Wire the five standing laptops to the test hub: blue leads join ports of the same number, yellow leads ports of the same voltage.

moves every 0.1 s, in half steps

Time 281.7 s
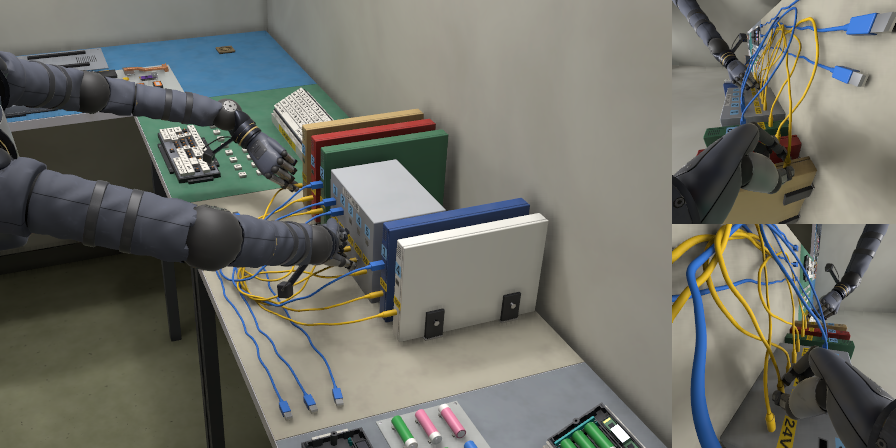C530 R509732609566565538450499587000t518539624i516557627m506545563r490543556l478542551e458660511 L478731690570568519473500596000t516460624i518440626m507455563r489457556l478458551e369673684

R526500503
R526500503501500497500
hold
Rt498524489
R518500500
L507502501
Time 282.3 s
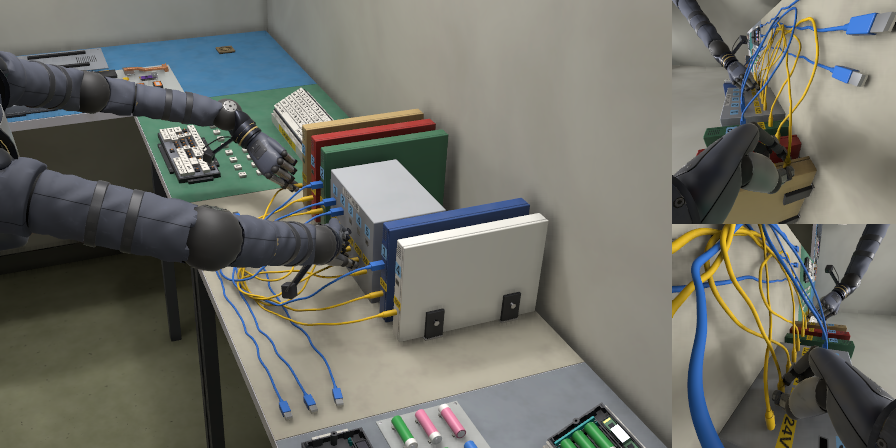C530 R510731610566564540449500586000t518539624i516557627m506545563r490543556l478542551e458660512 L478731690570568519473500596000t516460624i518440626m507455563r489457556l478458551e369673684

R520500499 L510502502500496500500
L511500504500494500500
L511500504
L512500505
L512500505502502499500t501484493
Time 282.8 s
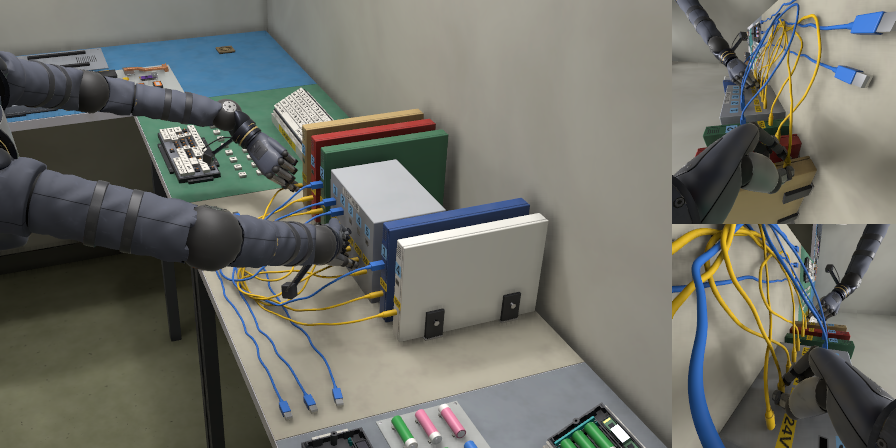C530 R510731609566564540449500586000t518539624i516557627m506545563r490543556l478542551e458660512 L478731690570569521471500596000t516459624i518440626m507455563r489457556l478458551e368673685

L514500506
Rt497524490i506470486
L513500504499500498500
hold
hold
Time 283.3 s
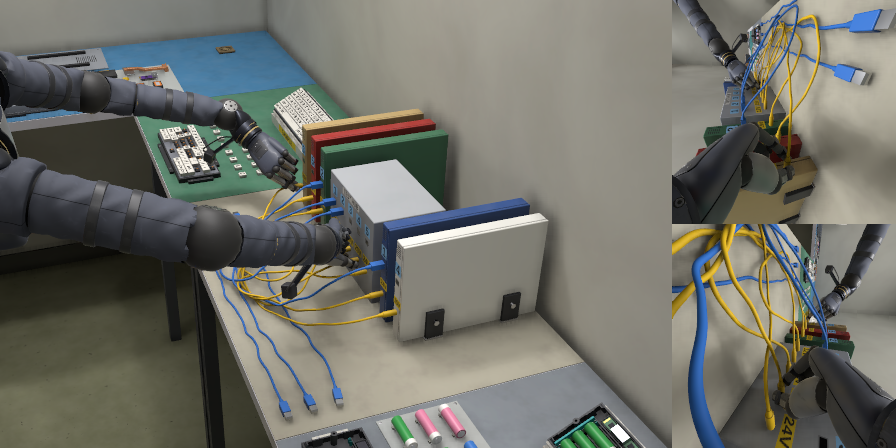C530 R510731609566564540449500586000t518539624i516557627m506545563r490543556l478542551e458660512 L478731690570568520473500596000t517459624i519440626m507455563r489457556l478458551e369673684

L512502505t500488496i500515495
L509502504t500496499i500505499
L506502504t500501500i500499500
Rt496524489i506469485 L506502504t500502500i501498500
L502506499502496495500t499504500i500498500
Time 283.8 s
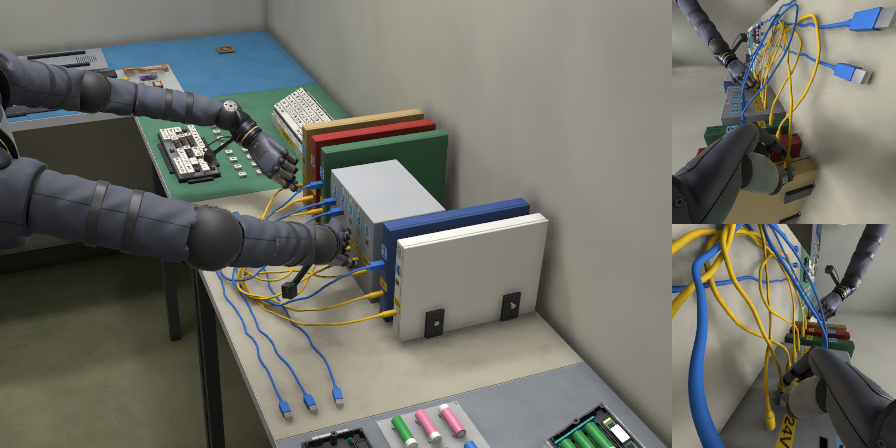C530 R510732609566564540449499586000t517539624i516557627m506545563r490543556l478542551e458660512 L479731690571568520472500596000t517461624i519437626m507455563r489457556l478458551e369673684

R518500500 L496508496504492489500t500503500i500498500
L490510494505490488500
L490508494505490488500t500504500i499501499m500501504r500501502l501501503
L496506496503494492500t499504500i498502499m500501507r500502506l500501503
Lt499504500i498502499m499502507r500501505l501503504
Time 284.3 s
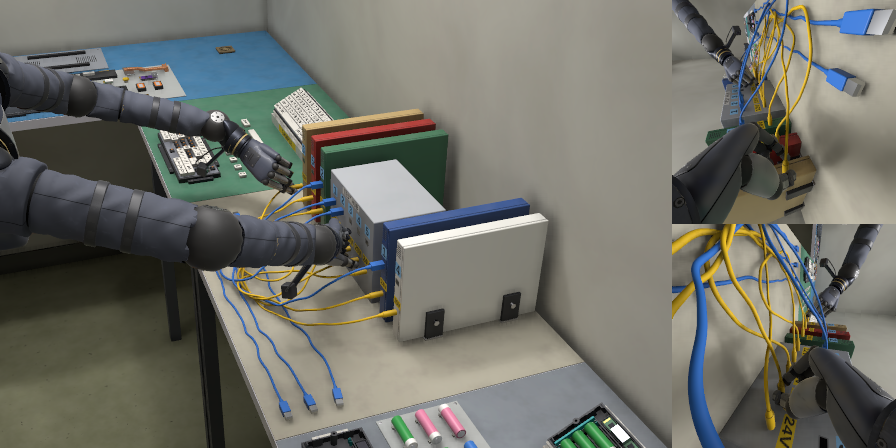C530 R510732609566564539449499586000t517539624i516557627m506545563r490543556l478542551e458660512 L476732689575560528465499594005t516467624i517437626m507457568r490459560l478459554e361676686

Li499501500m499500506l501501505
L503502501i499501500m500500502r500500502l501501504
Lm500499502r500500502l500500502
L505500497l500500501
Rt495523489 L505498493r500500501
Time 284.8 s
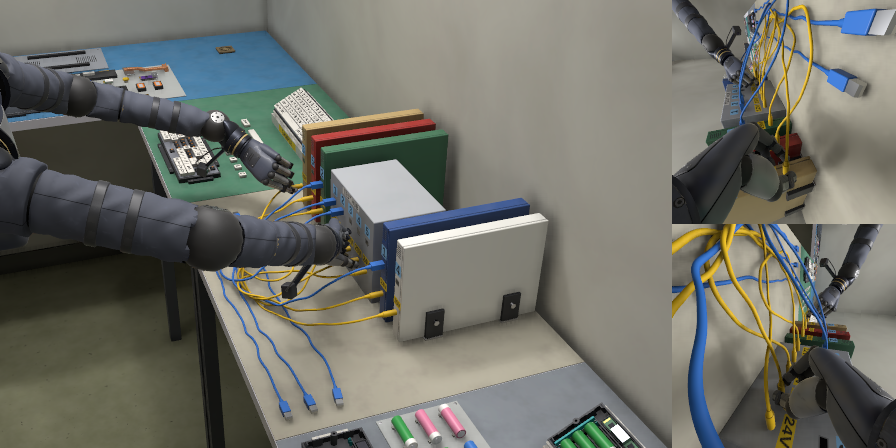C530 R510732609566564539449499586000t517539624i516557627m506545563r490543556l478542551e458660512 L477731688575560528465500594006t516468624i516437626m506456572r490459563l478461558e361676686

L505498493r500501501
R520500499 Lm500500501r500500501l501500501
Lr500500502
L504504500t499501501m500500501r500500502
Lt499498501i500505500m500500501l500500501
L505502502t499496500
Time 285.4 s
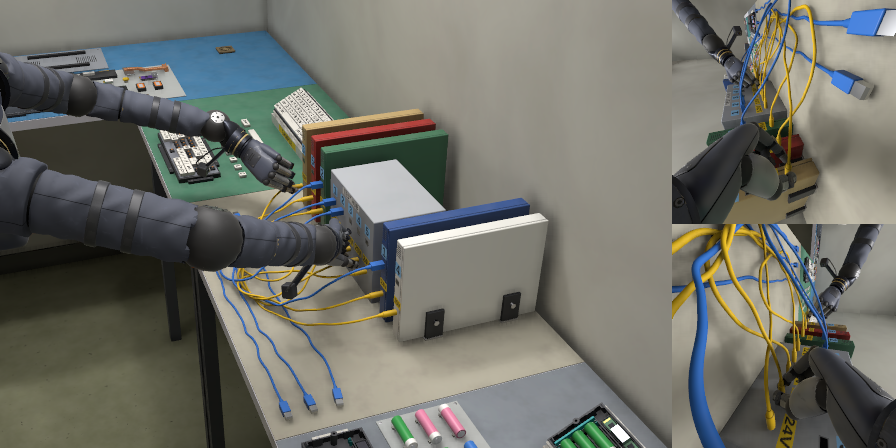C530 R510732609566564540449499586000t517539624i516557627m506545563r490543556l478542551e458660512 L477731687575560528465500594005t515468625i516440626m506456574r490459566l479461559e361676686

L506502504t500494500i500506500
Lt500494500i501506500
Lt500496499i501505498
Lt501486495i503516494m500500498r500500498l501500498
Lt503476489i505525488m500500497r500500497
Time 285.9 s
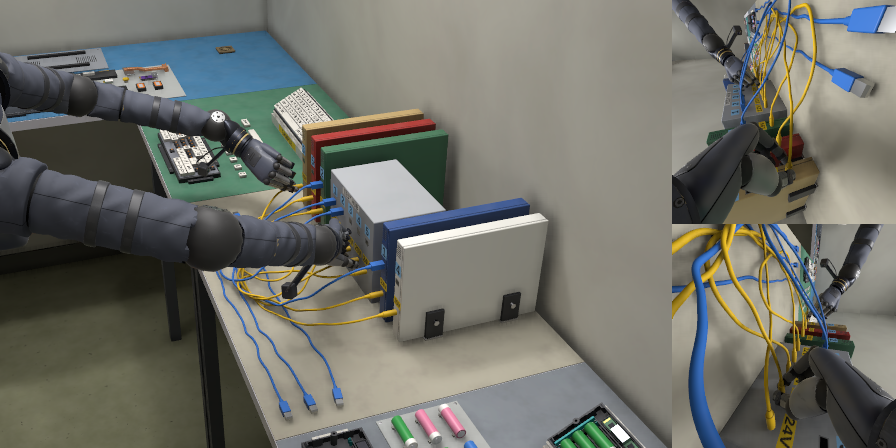C530 R510732609566564540449499586000t517539624i516557627m506545563r490543556l478542551e458660512 L477731688575560528465500594000t515464624i516443626m506456573r490459565l479461559e361676686

Lt503473487i505527486m500500497l501500497
Lt503472487i505528486m500500497r500500497
Rt494523490 L504502503t503473488m500500497r500500497l501500497
L504502504t502480492i503521491m500500497
L508502507501506502500t501488496i501513495m500500497r500500497l500499498
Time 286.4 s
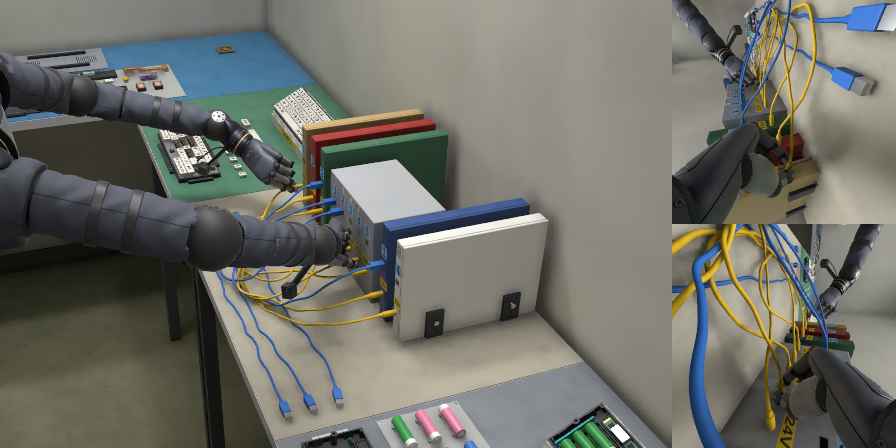C530 R510732609566564540449499586000t517539624i516557627m506545563r490543556l478542551e458660512 L477731688575560528466499594000t515463624i520444626m506456568r490460561l479461555e361676686

L513502509500510500500m500500497l500500498
L517502507500510500500t501487496i499516494m500500497r500499497l500500498
L521500510500508500500t502484495i503519493m500500497l500499498
L523500511500506500500t502481493i504521491m500500497r500499498
R520500499 L523500511500504500500t500479492i504524489m500499498r500499498l500499499
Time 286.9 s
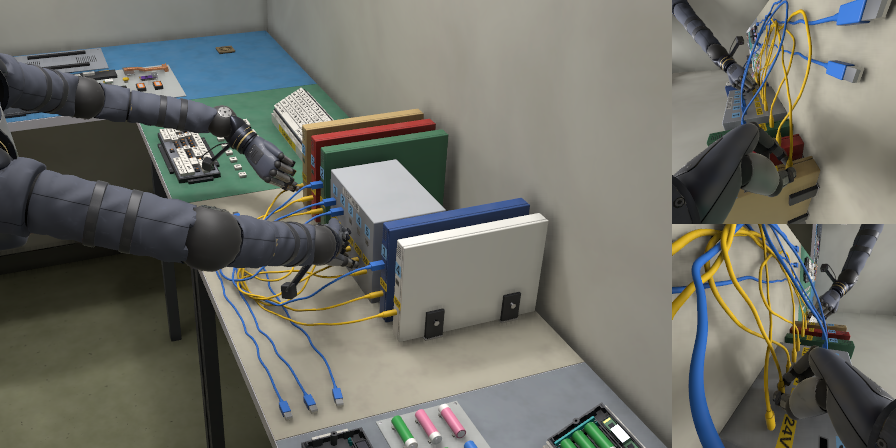C530 R510732609566564540449499586000t517539624i516557627m506545563r490543556l478542551e458660512 L479731689577561521474500597000t518463624i516443626m507456564r490459557l478459552e366677684

L521500510t500477490i505527487l500499499
L520500508501500497500t500474488i506529485m500499499r500499499
Lr500499499
Lt499475489
hold
Le513490500
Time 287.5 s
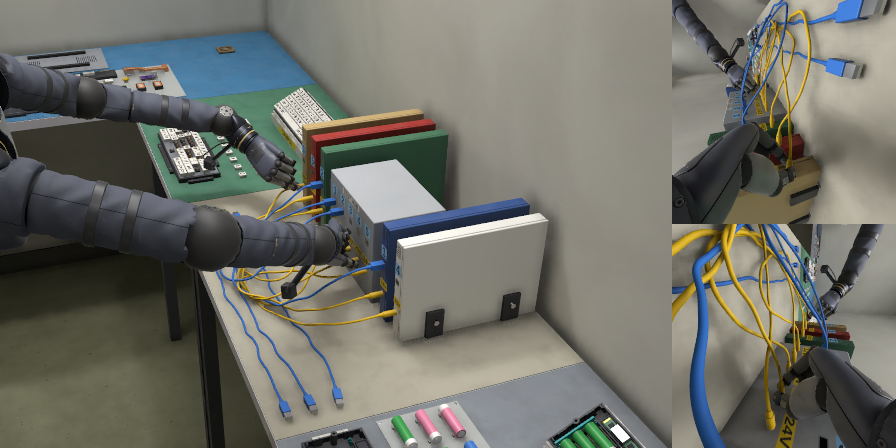C530 R510732609566564540449499586000t516539624i516557627m506545563r490543556l478542551e458660512 L479731689577560520475500597000t518462624i516444626m507455563r490457556l478459551e367677683

Le516478505
Le517472507
Le519472506
Le521472505
Le520474504
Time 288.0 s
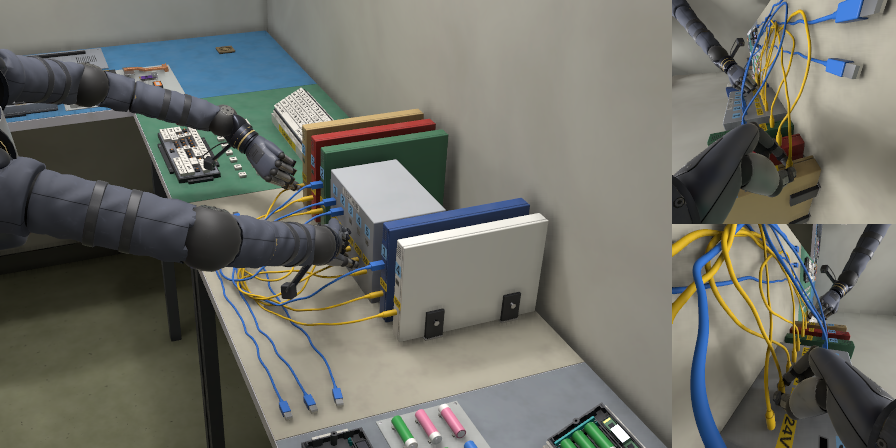C530 R510732609566564540449499586000t516539624i516557627m506545563r490543556l478542551e458660512 L479731689577560520475500597000t518462624i516444626m507455563r490457556l478459551e369669686

Lt498475489e519472502
Le522474500
Le521476498
Le523476497
Le525476496
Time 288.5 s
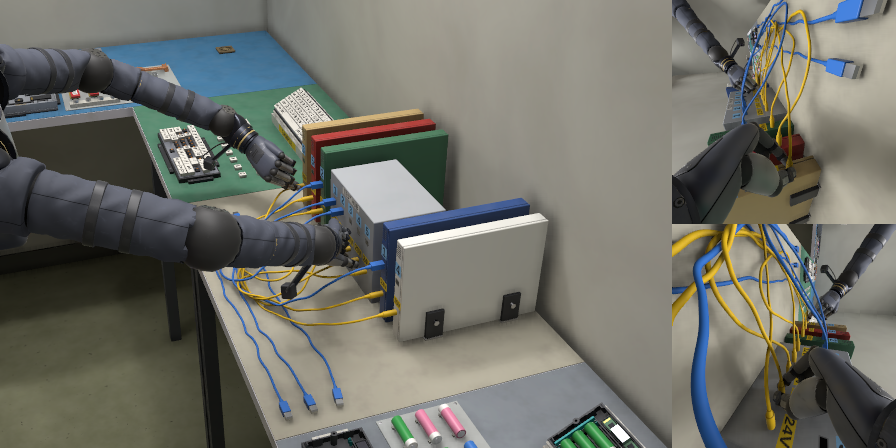C530 R510732609566564539449499586000t516539624i516557627m506545563r490543556l478542551e458660512 L479731689577560520475500597000t518462624i516444626m507455563r490457556l478459551e372662688

Le522478496
Lt497475489e524478495
R518500500t496519493i504474489 L517502507t497480492i505524489e526476494
R513500500t498507498i502490497 L514502506t499492498i502510497e513486496
R509500500t500499500i500501500 L508500503t500501500i500499500e496498502
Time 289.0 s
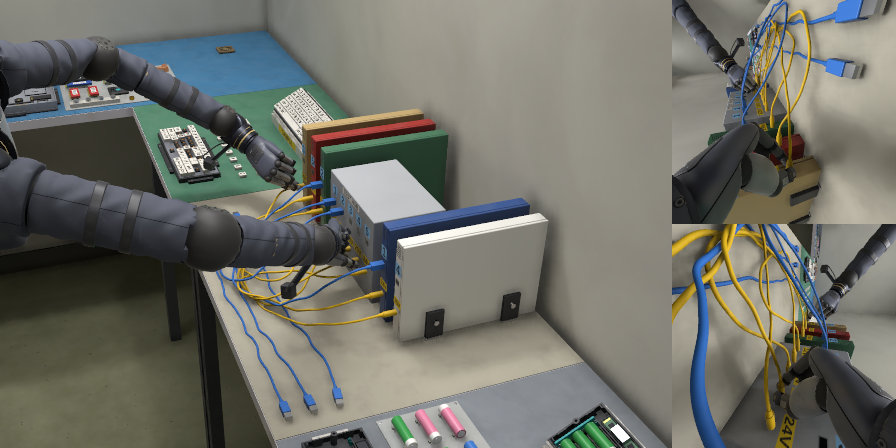C530 R510731609566564539449500586000t516538624i517557627m506545563r490543556l478542551e458660512 L479731689577560520475500597000t518463624i516444626m507455563r490457556l478459551e375656688

R503500501500502500500t500498500i499502500 L503500501t500502500i500498500
R498500501t499497499i499502499 L500500500t499503500i499497500
R493496499t499496499i499503499 L495496498t500504500i499497500
R489488496t499490500i499509498m500500502r500500503l500499501 L489488496t499507500i499493500m500500502r500502503l501502502
R481472494t499492501i499508499m500499507r500498506l501498505 L483480493t498505500i499495500m500501507r500502506l501502505
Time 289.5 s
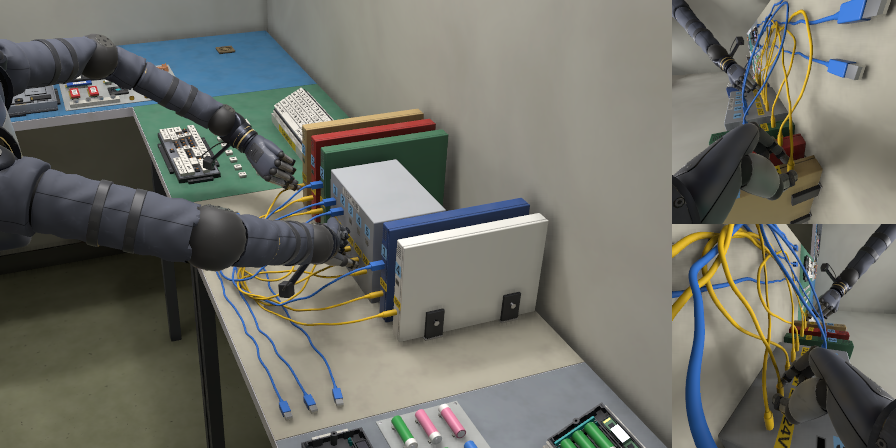C530 R509730609566564539450500587006t516533624i516562626m506545563r490543557l478542551e459658510 L478730688577560521475500597007t518468624i515439626m507455563r490458556l478459551e373655689

R473460491t499496501i499504500m500499505r500496505l501499504 L481476494t498503500m500501505r500501505l501502505
R467446488i500499500m500499507r500498505l501498506 L487480496m500501507r500500503
R462436486m500500505r500500502 L491488496t499500500m500500505r500500502l500500502
R463434480500504500500m500500505r500500502l501499504 L491492496500496500500m500500505r500500502l500500502
R469438478498510501500r500500502 L487494493500490500500r500500502
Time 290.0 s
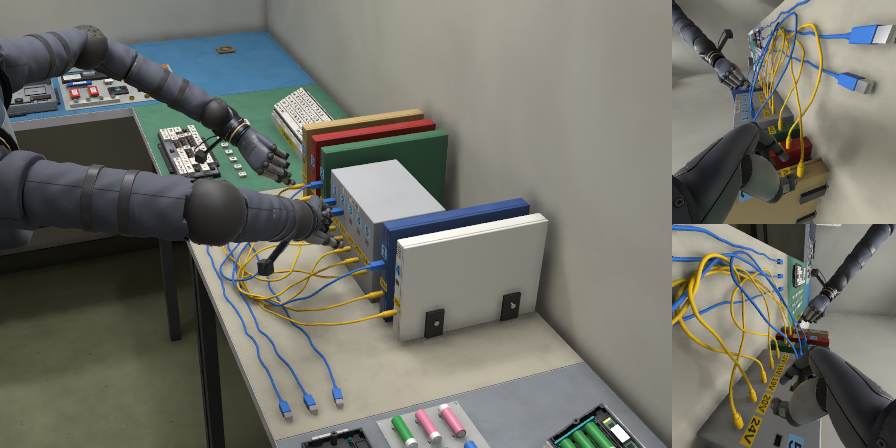C530 R500715605567564538451500587011t515529625i515566625m506544572r490541563l479539558e460642502 L474725687577560522473499596011t515471624i515435626m507456572r490459563l479461557e368651692

R478450473498520501500m500500502r500500502 L480490488498482501500r500500502l500500502
R487464466500530500500r500500502 L472486485498474501500m499500501r500500502
R493476463501536502500 L466484481498470501500l500500502
R496480462501538502500e496462500 L464484478498468501500r500500502
R500484460500538500500e496470496 L468486480498468501500r500501501
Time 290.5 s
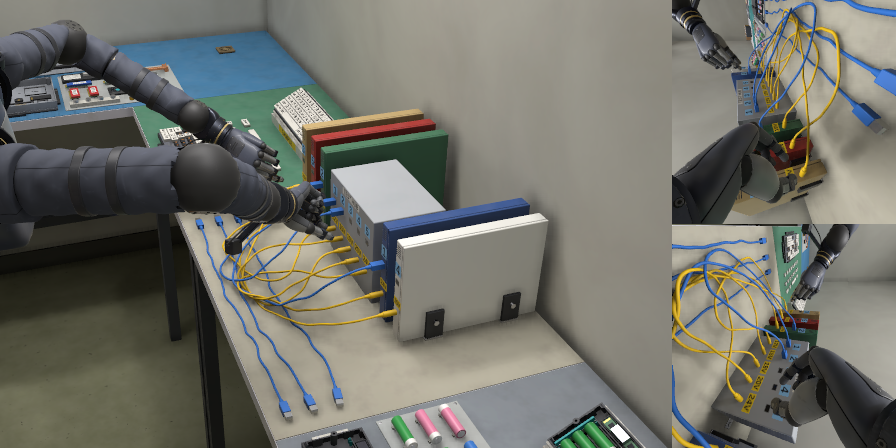C530 R497706595574565518477499597011t515529625i515565625m507544574r490540566l479539559e459628498 L467722683569561539451501587011t515471624i515435626m506456574r490459565l478461560e355650696

R504490458500538500500e497498486 L474490484500468500500
R507496452500538500500e498524474 L483494488500468500500
R509502446498538501500e497528472 L488498490498466501500e486538494
R510504444498538501500e498518483 L491500491498466501500e494538492
R511504445500538500500e498510492 L491500491500468500500
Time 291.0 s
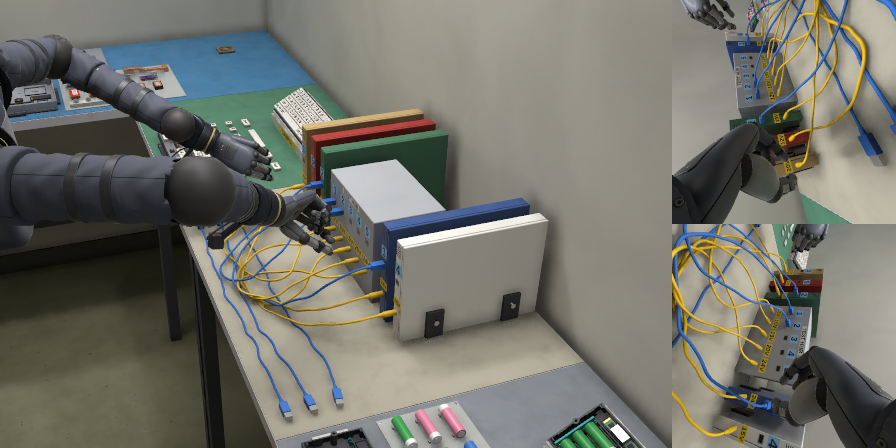C530 R499705581575565490513499599011t515529625i515565625m507544574r490540566l479539559e459631492 L461720681553562557426501568011t515471624i515435626m506456574r490460566l478461560e349659695

R510504448500540500500 L491500491500466500500
R510504448500540500500 L491500491500466500500
R512502447500538500500 L493500490500468500500
R512504445500538500500 L493502490498466501500
R512504445500538500500e500502500 L493500490498466501500
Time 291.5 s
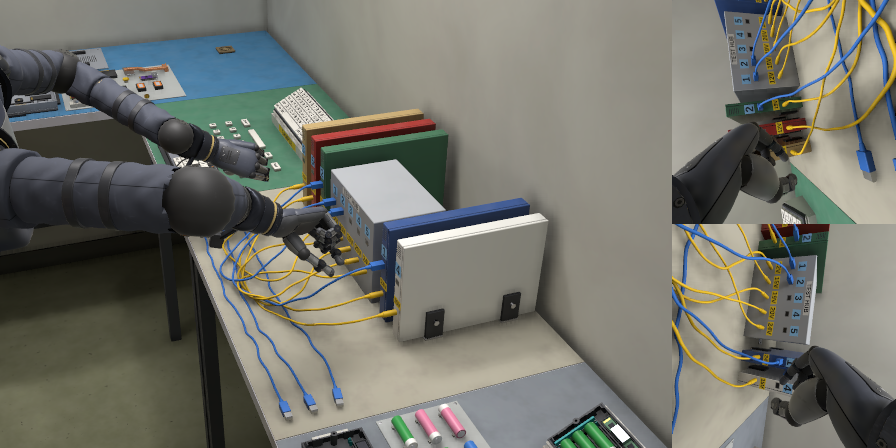C530 R502706565567565464548499588011t515529625i515565625m507544574r490540566l479539559e458634490 L458720679533563570409501541011t515471624i515435626m506456574r490460566l478461560e353666692

R513504446500538500500 L491500491500466500500
R514502448498538501500 L492500493500466500500
R513504446498540501500 L492500493498468501500
R512504445500540500500 L492502493499468503500
R512506445500538500500e500504500 L492502493499466503500e538514478
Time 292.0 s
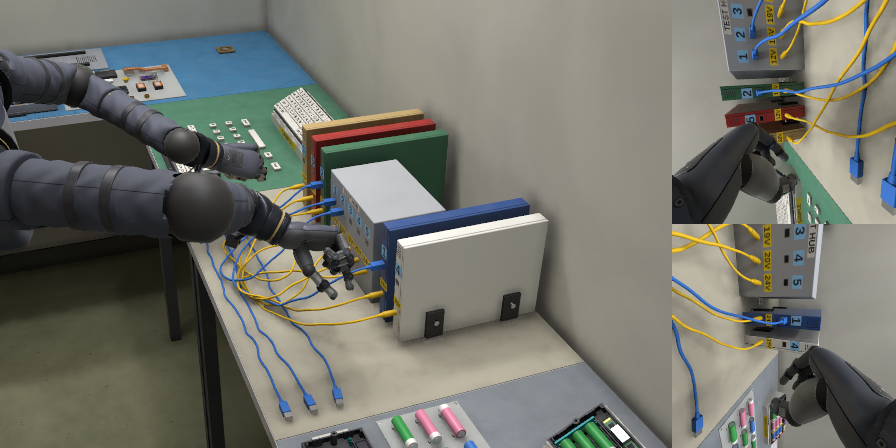C530 R505707549549566442577499564011t515529625i515565625m507544574r490540566l479539559e458636490 L455721677509564576401501511011t515471624i515435626m506456574r490460566l478461560e362672688

R512510445500536500500e501502502 L492502493500466500500
R512514447500536500500 L492506493500468500500
R507532456498534501500 L490518494498472501500
R501550466498530501500 L490526494498476501500
R497564472500526500500 L488532495500478500500
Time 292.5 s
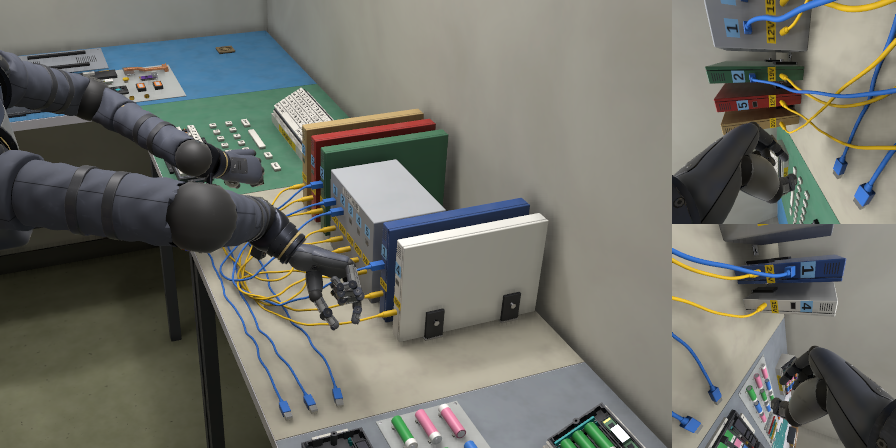C530 R506714535527566429593500536011t515529625i515565625m507544574r490540566l479539559e459641492 L451724675487565575402501482011t515471624i515435626m506456574r490460566l478461560e370677682

R495572473500524500500 L487536496500478500500
R496574475500524500500e502542526 L487538496500480500500
R496568478500522500500 L488534495500482500500
R496552484500516500500 L491526496501486502500
R497532490500510500500 L495516498500490500500
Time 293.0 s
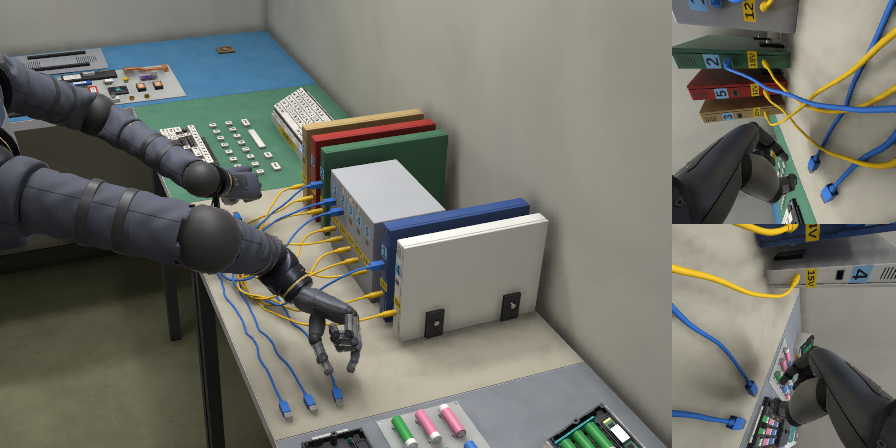C530 R505733528511566425599500515011t515529625i515565625m507544574r490540566l479539559e459652497 L448734674473565571406500465011t515471624i515435626m506456574r490460566l478461560e373683676

R497514495
R499504498 L497502499
hold
hold
R498506501500498500500 L501506502
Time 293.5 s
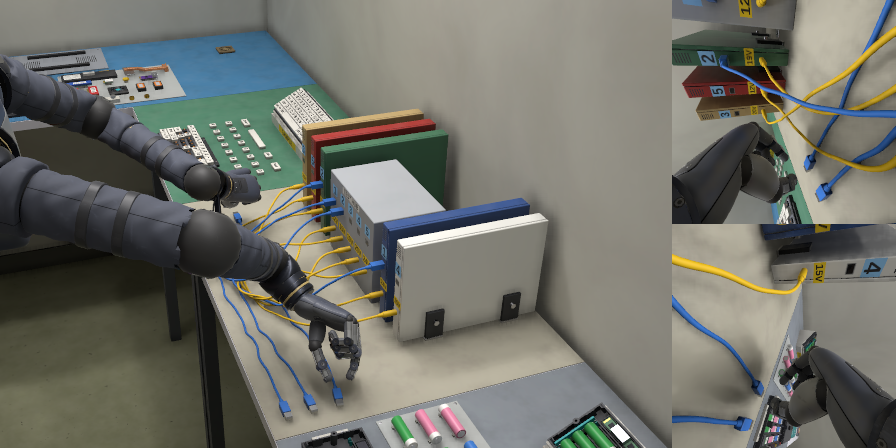C530 R504735528510566425599500514011t515529625i515565625m507544574r490540566l479539559e459654498 L447735673472565571407501463011t515471624i515435626m506456574r490460566l478461560e373684675

R498514501500496500500 L501514502498502501500
R497524499500494500500 L500526500
R497530499500492500500 L498532501500502500500e500504496
R497530499 L499530498500502500500
R498526501 L500524500
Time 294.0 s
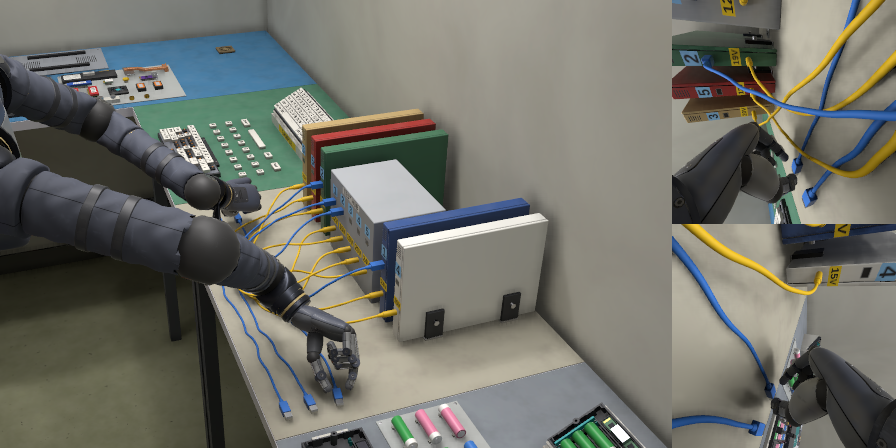C530 R504741528514566426598500519011t515529625i515565625m507544574r490540566l479539559e458657498 L447741674473565571407500465011t515471624i515435626m506456574r490460566l478461560e373685674

R500518500 L500518500
R500510500 L499512498
hold
hold
R500502500 Li500500499
hold
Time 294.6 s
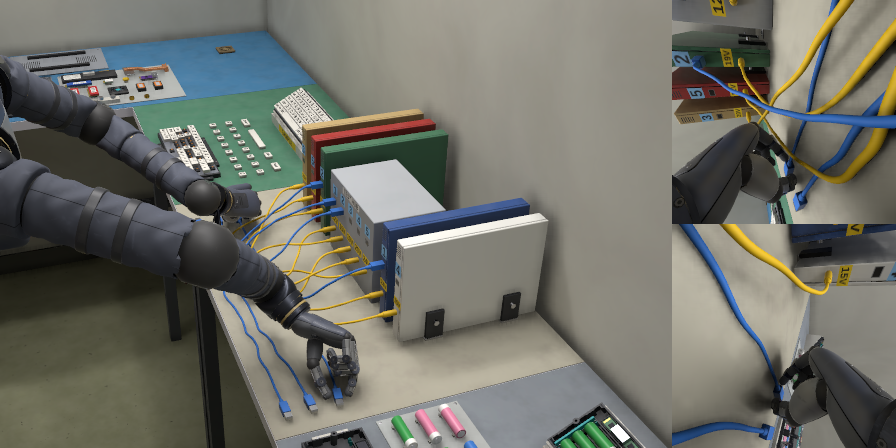C530 R504744528514565426598500518011t515529625i515565625m507544574r490540566l479539559e458659499 L447744673473566571406500465010t515471624i515435625m506456574r490460566l478461560e373687673

Rt500505500i500496500 Lt500496500i501506499
L501502502i500504500
R500504500t500506500i500495500 L501504502t500496500
Rt501505500i501494500 Lt500496500i500504500
Rt501505500i501494500 Lt501496500i501505500
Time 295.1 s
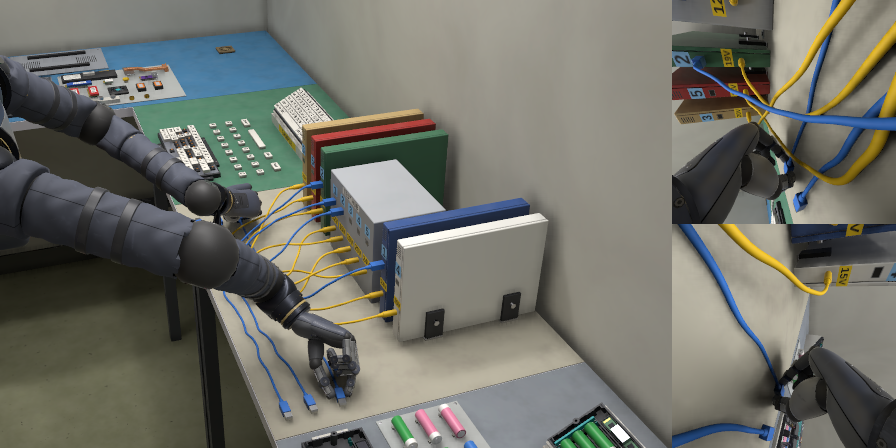C530 R504744528514566426598500519004t515535625i515563626m507544574r490540566l479539559e458659499 L447744673474566571406500465004t515467624i515438626m506456574r490460566l478461560e373687673

Rt501505500i501492500 Lt501496500
Rt501502499i501495499 Lt501500500
Rt501508497i502489496m500500499r500500499l500500499 Lt501494498i502508497l501500499
Rt502514495i503483494m500500497r500500497l500500497 Lt501488496i502514495m500500497r500500497l501500497
Rt502518494i504479492 Lt502482494i503519493
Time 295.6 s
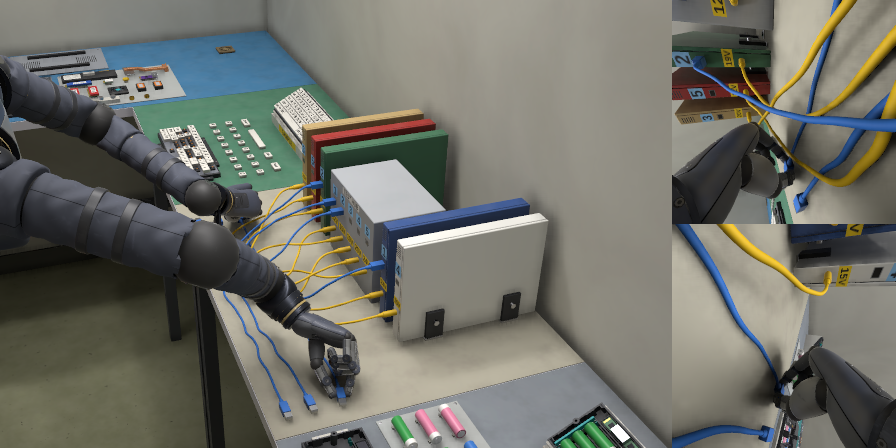C530 R504744528514565426598499519000t515537624i515561626m507544572r490540564l479539558e458659499 L448744674474566571406500465002t515464624i515440626m506456573r490460564l479461558e373687673

Rm500500497r500500497 Lr500500497
Rm500500497r500500497l501501498 Lm500500497r500500497l501500497
R496500500m500500497l501501498 L496500500t501485495r500500497
R495492498501498502500m500500497r500500497l501501498 L496492500m500500497r500500497
R492478497m500500497l500500498 L493478499501502502500m500500497r500500497l500500498
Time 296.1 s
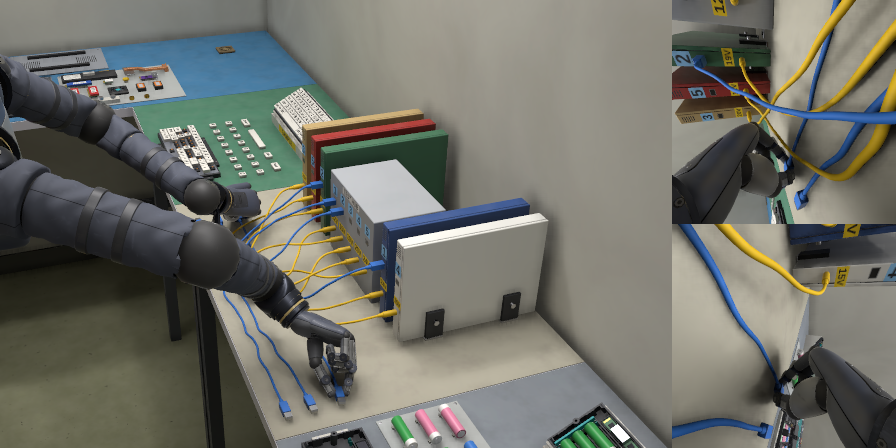C530 R504743528515566426598500519000t515537624i517561626m507544568r490540560l479540555e458659499 L447743674473565571406500465001t515464624i516441626m506456569r491460560l480461555e373686674

R488464495500494500500t501514495i501482493m500500497r500501497l500500498 L489462496500506500500t501489497i502512496l500500498
R472458489500486500500t501509497i501487496m500500497l500500498e501460462 L474458488498512501500t501494498i501508497m500500497r500499498
R453458483500480500500t501507498i501489497m500500497r500501498l500501498e495462446 L458458483498520501500m500500497l500499499
R442462482500472500500t501509497r500501498e485478429 L447460479500526500500r499499499l500499499
R435466481500466500500t501511497i502487496m500501498e477488422 L443464475500530500500t501490497i502509497m500500497r499499499
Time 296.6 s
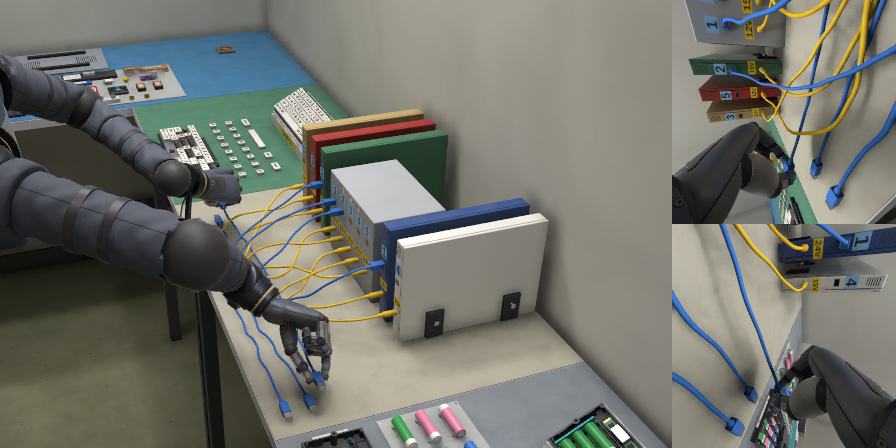C530 R493732525529566431593500538001t515536625i516560626m507544564r490542557l478541552e456651486 L438732669486566574402500482002t516465624i516441625m506456565r490460558l479460552e364681682

R434470480501464502500t501513496i502485495r500501499l500501499e468496418 L442470473498532501500t500489496i502511496l500499499
R435472481501464502500t501515495i502484494r499501499e463496418 L442472473498532501500t500487496i502513496r500499499
R440472492500464500500t502516494i503482493e461502428 L451470478499532498500t500486496i502515495r500499499l500499499
R452470506500464500500t502518493i504481492e466498441 L466470481499532498500t500485495i502517494l500499499
R471470528500464500500i503481493r500501500e480490465 L490472489498532501500t500485494i503518493m500499500r500499499
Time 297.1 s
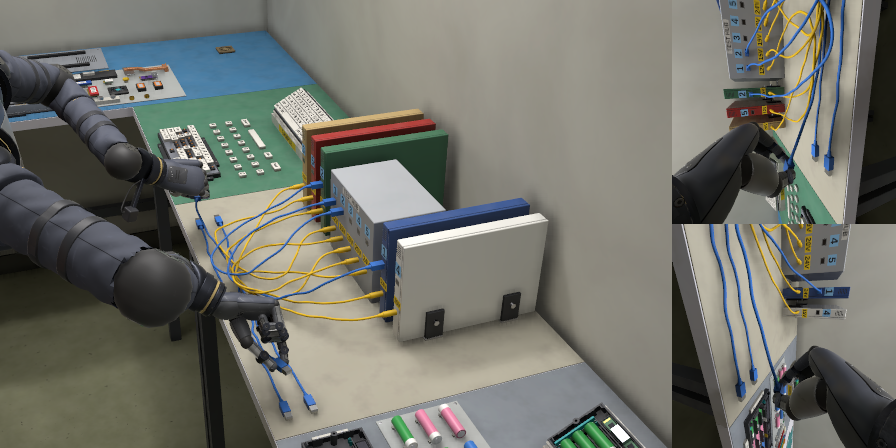C530 R478724524550567445574500567001t515537624i517560626m507545563r490542556l478542551e447650466 L426724663510567574401500513001t516464624i516441626m506456563r490458556l478459551e348672691

R489470550501464502500e497480490 L512470496498532501500t499490497i502513496r500499499
R500470567501464502500t501512496i501486495e509478509 L526470503498534501500t500491497i502511496r500498499
R505470576503464501500t501507498i502490497e514476515 L533470504498534501500t500494498i501508497
R507468577503464501500 L536468504497532499500t501492497i502509497
R506466575500462500500t501508498 L535466503497532499500t501490497i502510497
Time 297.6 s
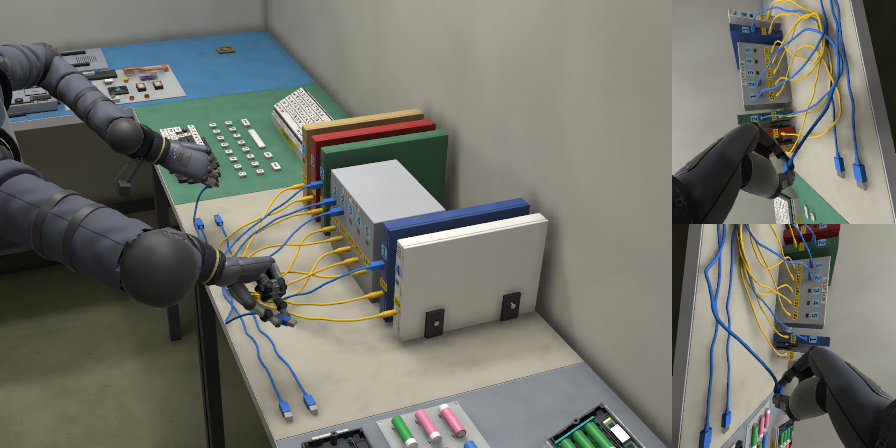C530 R479715544565568466547499588002t515536625i516560626m507545563r490543556l478542551e449644468 L435715663532568566410500543003t514465624i516441625m506455563r490456556l478458551e342662695

R508466574502462499500t500510497i501489497 L535466503497534499500t502488496i502512496
R508468574503464501500t501512496i502487496 L535468503497534499500t502486496i502514496
R509468576503464501500t501514495i502486495e513470522 L534470505500534500500t502485495i502515494e492484502
R509470576501462502500t502515495i503484495e513466527 L536470504500534500500t502483494i503517493e496468506
R513472574501464502500t502517494i503482493e513470525 L538474508497532499500e505460506
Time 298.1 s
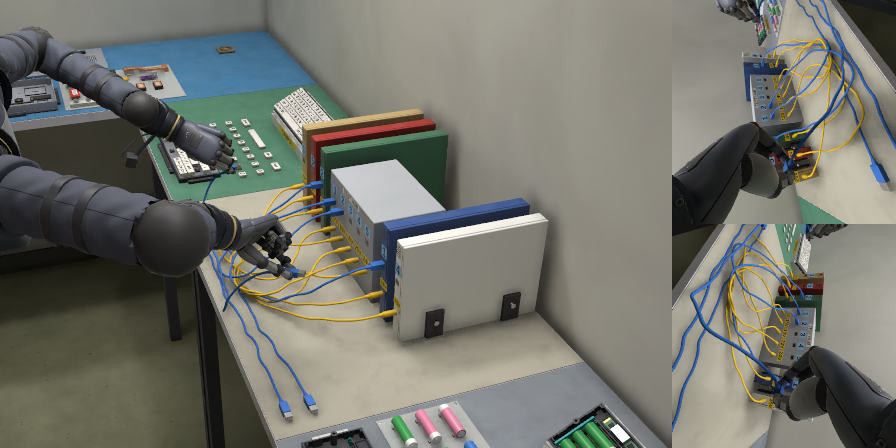C530 R482706566573568491513499599001t515536624i516560626m507545563r490543556l478542551e452637474 L445706664551568552428501570002t515464624i517441625m506455563r490456556l478458551e339654697

R519478573503464501500t502518494i503481493e513476530 L545478509497532499500i502517494e512470505
R530494570503464501500e514484533 L553494512498532501500e529478504
R540504563502466499500 L558504513497530499500
R535510543502476499500 L547508512497522499500t502486496i502514495
R523508524501486502500 L530508507500514500500t502492498i502509497
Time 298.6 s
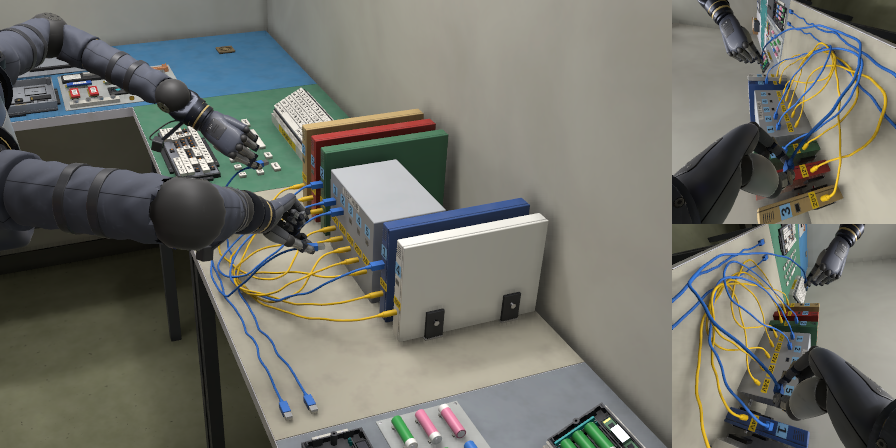C530 R490706583572568512485498599001t515536625i517559626m507545563r490543556l478542551e456633483 L459706666562569536448502585002t515464624i516441626m506455563r490456556l478458551e347647697

R514506515501490502500t502515495i501484494 L520506504500508500500t501493498i501508497
R512504514502492499500t502510497i500489496 L515506504500508500500i501508498r500501501
R514506515502492499500t502509497i500491497 L517506503500508500500
R517508516500492500500 L520506508500508500500t501492498l500500501
R517508516500492500500 L520508508498508501500e530478496
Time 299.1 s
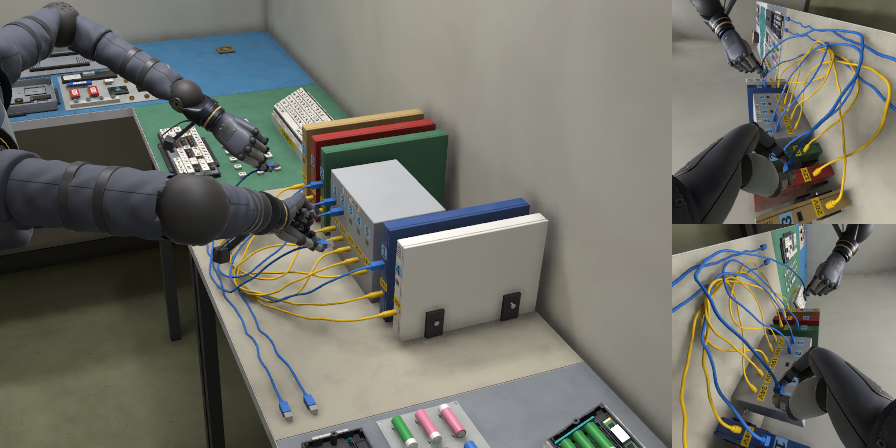C530 R494708587571568518477497597002t516536625i515560626m507545563r490543556l478542551e457634486 L464708668565569532455502589003t515465624i516440626m506455563r490457556l478458551e354640697

R518508518500490500500m500500501 L522506509500506500500e524504495
R525510523500488500500 L530512510500510500500e515542495
R532514529500486500500 L539514512500512500500e518568491
R538516530501488502500 L543518514499512498500t501492497i501509497e521566487
R540518527501492502500 L543520514499510498500t501493498i501508497
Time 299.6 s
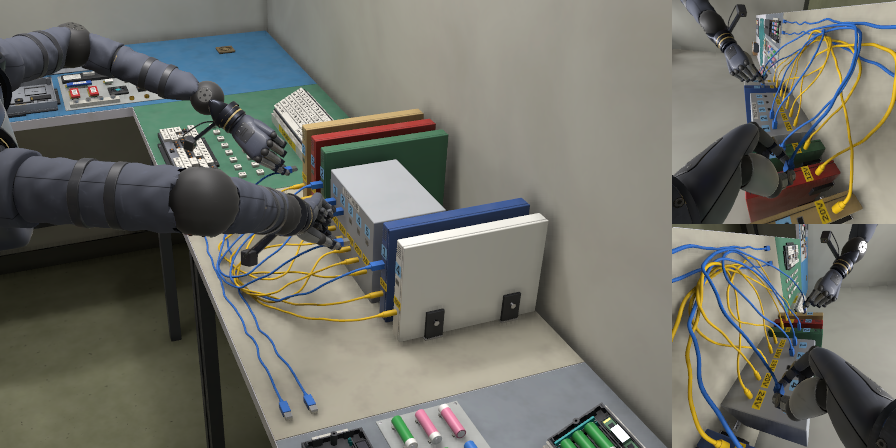C530 R503711595568569526467497594002t516536624i515560626m507545564r490543556l478542551e459636494 L474712671568569525463503593003t515465624i516441626m506455563r490457557l478458552e360651695

R538516521502494499500 L540516513
R526512512 L529510508t501492498
R515506504 L515506504
R505500502 L505502502m500501501
R501500502
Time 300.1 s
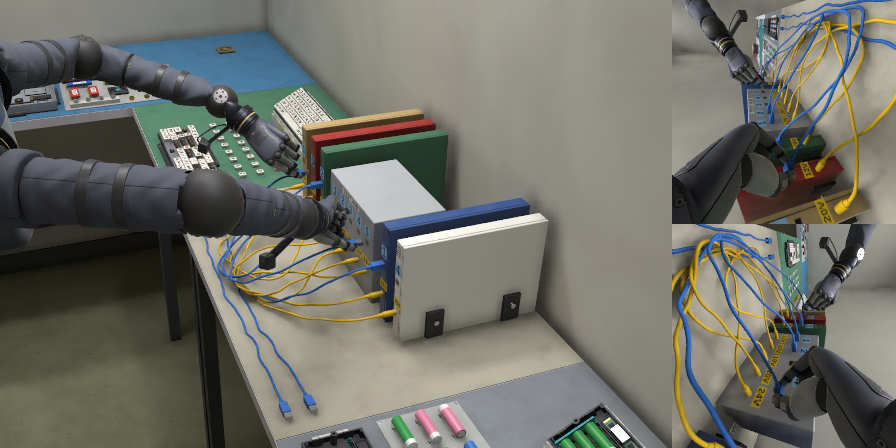C530 R508714598567568528465496593002t516536624i515560626m507545564r490543556l478542551e460639499 L480714673569569524464503593002t515465624i516441625m506455563r490457557l478458552e365657692

hold
hold
R505502497498500501500 L505498502498500505500
R511502499499502503500 L510498502497500508500
R513500503 L511498504
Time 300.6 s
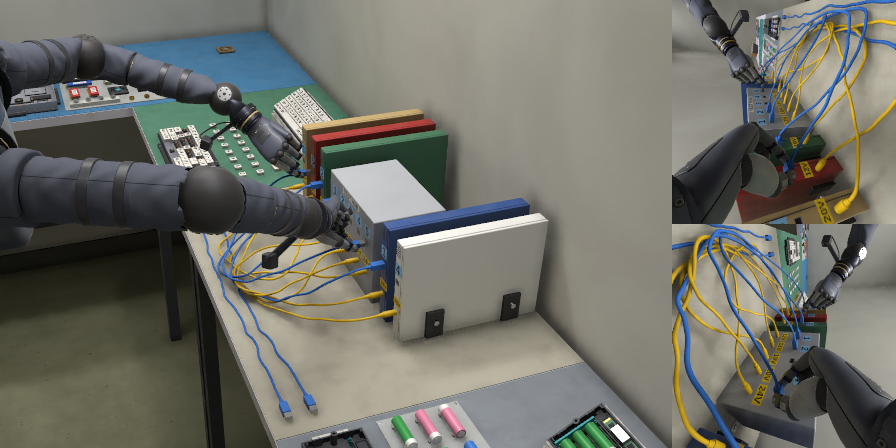C530 R509714598567569527466496594002t516536624i515560626m507545564r490543556l478542551e460638500 L481714673566571523464503593002t515465624i516441625m506456564r490457557l478458552e367656691

R508500503 L509500504
R508500503t500509497l500500501 L509500504500502500500
R510498502500498500500 L508500503
R512500501500496500500 L510500506500502500500
R513500500500496500500t500510497i502489496 L512500505500504500500t501491497i502509497
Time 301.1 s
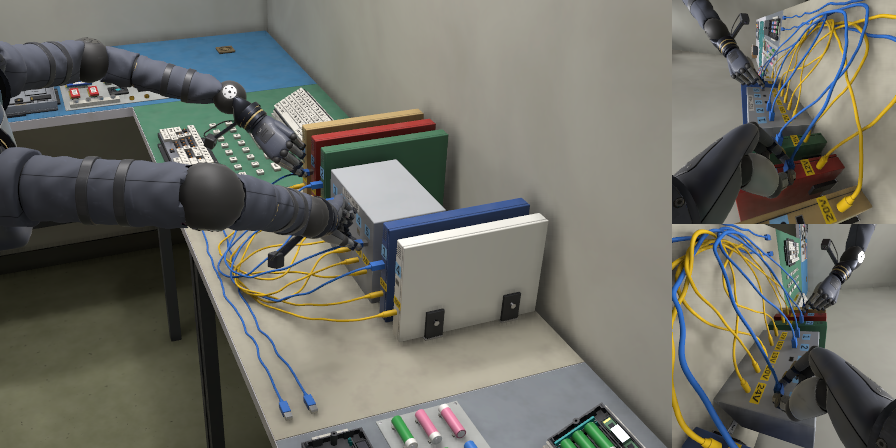C530 R511714598566569529464496593002t516536624i515560626m507545564r490543556l478542552e461638502 L483714674566572522466503594002t516465624i516441625m506456564r490457557l478458552e369657690

R512502501t500511497i502487496l501500500 L512500505t501489496i502511496m500499499l501500499
Rt500513496i502486495m500500499 L509502504t500487496i502512496
Rt500515495i502484495l501500499 Lt500486495i502514495r499499499
R509500500t500517494i503483494 Lt500484495i502516495
Rt500518493i503481493 Lt500483494i502517494
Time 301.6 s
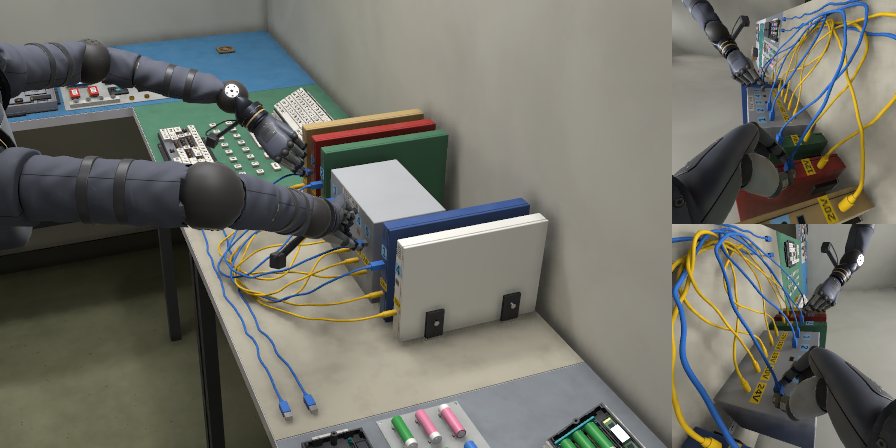C530 R511714598566569529463496593001t516536624i516559626m507545563r490543556l478542551e461638503 L483714674567572521467503594002t516464624i516441625m506455563r490457556l478458551e370658689

Rt501521492i504478491 Lt501480493i503519493
R514502502t502525490i505474489 L510502506500502500500t501477490i504524489
R520502504i505474488 L515504508500504500500t502476490i505524489
R522504504t501525489i505473488 L519504511500504500500t501476490i503525489
R526502503499498498500 L521504512500504500500
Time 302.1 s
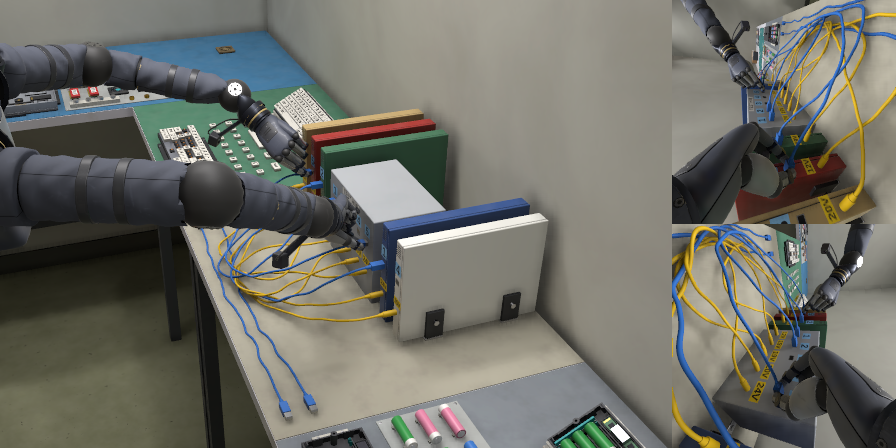C530 R512714599566569530462496593000t516537624i516559626m507545563r490543556l478542551e461638504 L484714674567572518470503595001t517464624i516441625m506455563r490457556l478458551e372659688

R530504503 L524502512501504497500
R531504504500498500500 L525504514501504497500
R533504504500498500500 L527506513500502500500
R533504504t501525490 L524506512
R530506503
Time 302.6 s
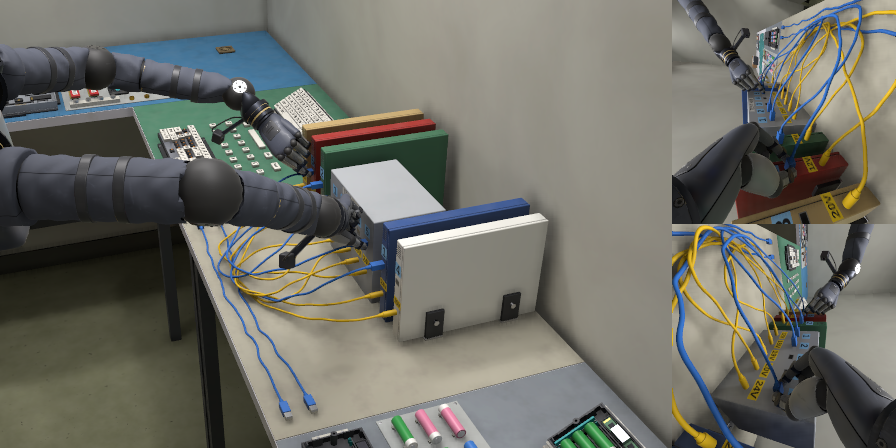C530 R514714599564570532459496591000t517537624i517560626m507545563r490543556l478542551e461638506 L486714675567572516473503596000t518463624i518441626m506455563r490457556l478458551e374661687

R528506502499502498500 L522506513
hold
hold
L524506512502500499500
L527508513
